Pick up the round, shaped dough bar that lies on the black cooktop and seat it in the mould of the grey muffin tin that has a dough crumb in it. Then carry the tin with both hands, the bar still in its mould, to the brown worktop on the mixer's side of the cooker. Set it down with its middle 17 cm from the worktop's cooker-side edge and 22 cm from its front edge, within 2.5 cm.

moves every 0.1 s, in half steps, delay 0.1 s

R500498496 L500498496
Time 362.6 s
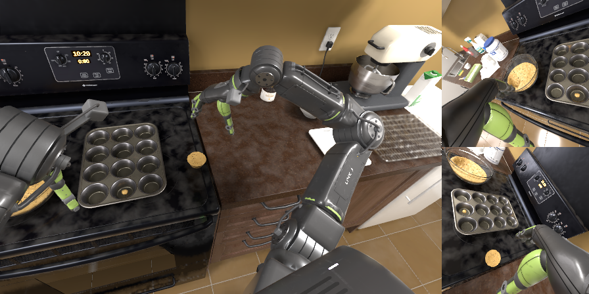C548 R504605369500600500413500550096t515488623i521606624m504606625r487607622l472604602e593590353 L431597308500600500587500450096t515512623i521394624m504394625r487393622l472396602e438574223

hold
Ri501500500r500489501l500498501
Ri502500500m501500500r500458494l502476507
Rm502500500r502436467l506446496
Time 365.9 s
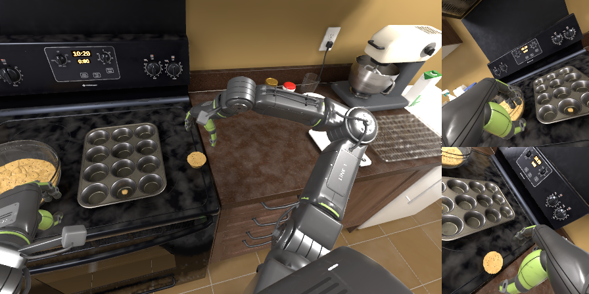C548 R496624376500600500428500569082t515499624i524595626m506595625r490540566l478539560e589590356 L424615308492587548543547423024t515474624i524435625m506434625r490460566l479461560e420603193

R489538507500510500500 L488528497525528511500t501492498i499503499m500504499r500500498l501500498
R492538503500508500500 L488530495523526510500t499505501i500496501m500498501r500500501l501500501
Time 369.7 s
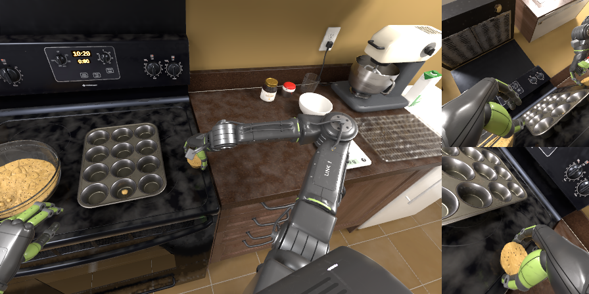C548 R493658379500600500436500577056t515511625i523582626m506582625r490540566l479539560e585600362 L417632309513557581491582443022t515472624i523434625m506435625r490460566l479461560e421603187

Rt500504500i500499500m500498500r500500497l500500498
Rl501500497
Rt500504500i500498500m500497500r500500497
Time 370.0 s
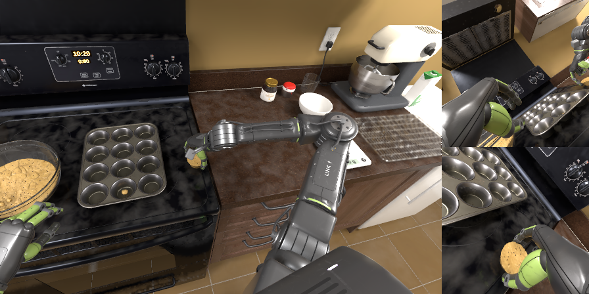C548 R493658379500600500436500577054t515512625i523582626m506581626r490540565l478539559e585600362 L417632309513557581491582443022t515472624i523434625m506435625r490460566l479461560e421603187

Ri500497500r500501497l501501498
Rt500504499m500497499l500501498
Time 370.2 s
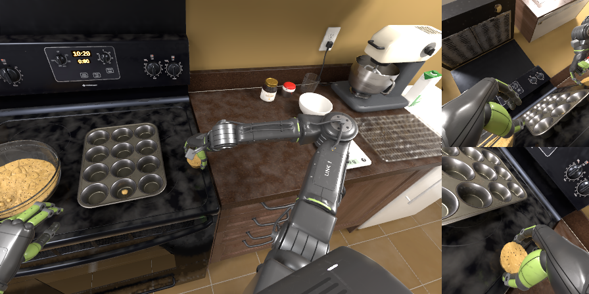C548 R493658379500600500436500577052t515514625i523581626m506580626r490540563l479539557e585600362 L417632309513557581491582443022t515472624i523434625m506435625r490460566l479461560e421603187

Rm500497499
R502494498t500504499i500497499m500496499
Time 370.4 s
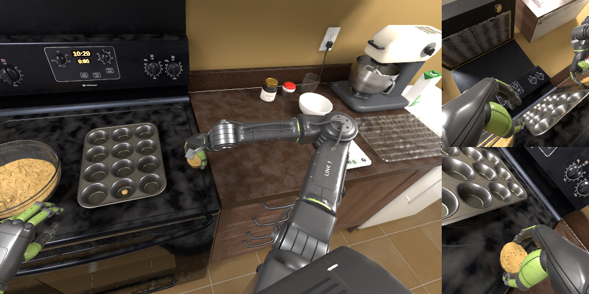C548 R493658379500600500436500577050t515514624i524580626m506580625r490541561l479540555e585600362 L417632309513557581491582443022t515472624i523434625m506435625r490460566l479461560e421603187

R502480498t500504500
R498458498
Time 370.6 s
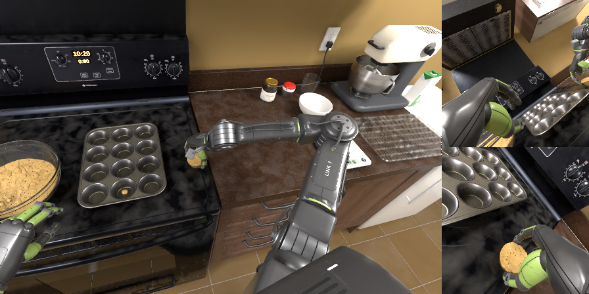C548 R493657379500600500436500577048t515515624i524579625m506578625r490541561l479540555e585600361 L417632309513557581491582443022t515472624i523434625m506435625r490460566l479461560e421603187

R491430493t500504500i500498500m500497500
R480414484t500504500
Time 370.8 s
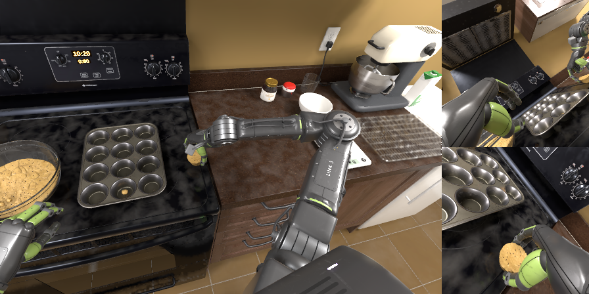C548 R492652379500600500436500577047t515515624i524578625m506578625r490541561l479540555e585598361 L417632309513557581491582443022t515472624i523434625m506435625r490460566l479461560e421603187

R453430467
R427458450i500498500
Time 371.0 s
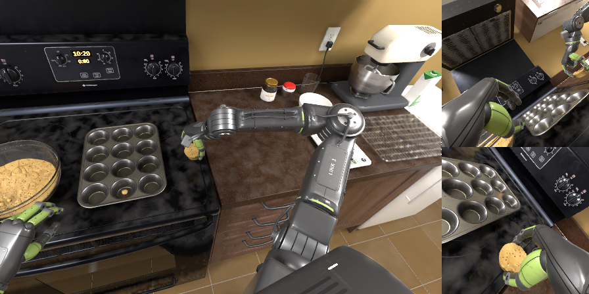C548 R490643377500600500436500577046t515516624i524577625m506577625r490541561l479540555e583591359 L417632309513557581491582443022t515472624i523434625m506435625r490460566l479461560e421603187

R410480439
R406494438t500502500
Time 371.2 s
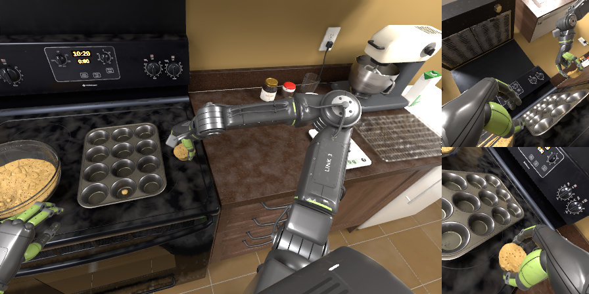C548 R480639371501600500436500577046t515516624i524577625m506577625r490541561l479540555e575581357 L417632309513557581491582443022t515472624i523434625m506435625r490460566l479461560e421603187

R408498436i500499500r500500501l500500501e395458485
R410498437r500500502e400488498
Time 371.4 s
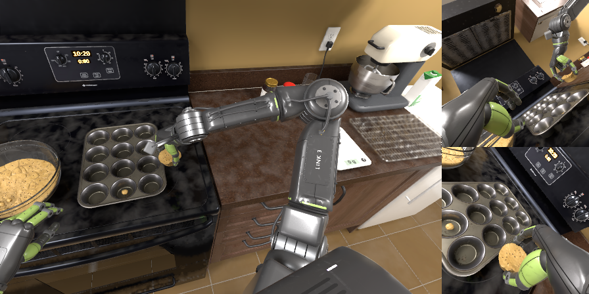C548 R470640365501600500436500577046t515516624i524577625m506577625r490541561l479540555e562573355 L416632309513557581491582443022t515472624i523434625m506435625r490460566l479461560e421603187

R410496439t500502500l500500502e399510506
R410498441t500501500r500500502e401520504
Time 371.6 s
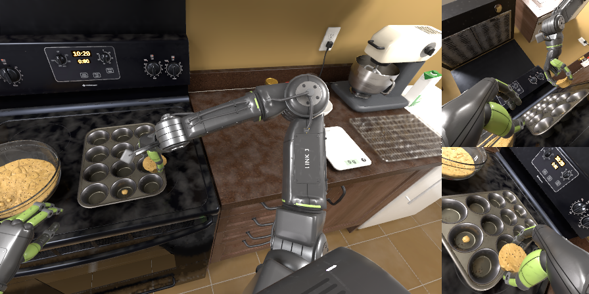C548 R460640358501600500436500577046t515516625i524577625m506577625r490541562l478540556e551571355 L416632309513557581491582444022t515472624i523434625m506435625r490460566l479461560e421603187

R413502443e403530502
R423506448m500499500l501499501e414528495
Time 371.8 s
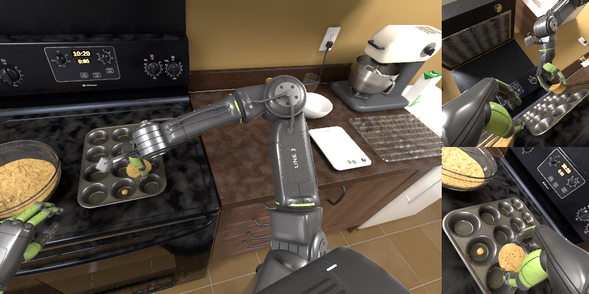C548 R449640351501600500436500577046t515515625i524577625m506577625r490541563l478540557e540573355 L417632309513557581491582443022t515472624i523434625m506435625r490460566l479461560e421603186

R451518465r500500501e440520494
R480526484e470516499
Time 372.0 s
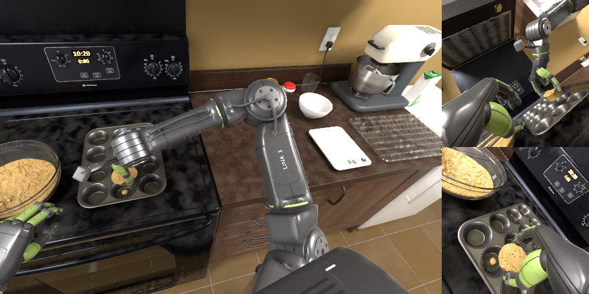C548 R441641346501600500436500577046t515515625i524577625m506577625r490541564l479539558e530576354 L416632309513557581491582443022t515472624i523434625m506435625r490460566l479461560e421604186

R496518496l500500501
hold
